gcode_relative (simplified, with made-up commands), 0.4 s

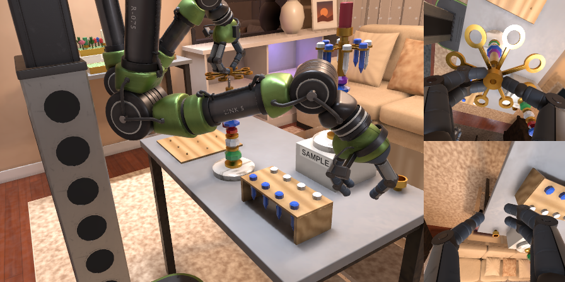R 338 -438 179, 31 14 -94, -42 91 0, 31, tips 0 -24 146, 12 24 147, -12 24 147. L 362 71 322, 0 0 -100, 96 28 0, 18, tips 0 18 129, 12 -18 131, -12 -17 131. Base. Camera -164 -820 538, 42 82 -39, 88 -48 -7

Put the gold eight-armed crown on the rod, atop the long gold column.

T1 G91 G1 X0.0 Y0.0 Z0.0 A0.0 B0.0 C0.0 S31.4
T2 G91 G1 X0.4 Y-0.9 Z-4.4 A-0.8 B2.4 C1.0 S3.2
T2 M100 (thumb) 0.0 0.7 1.6
T2 M100 (index) 0.0 1.0 -1.3
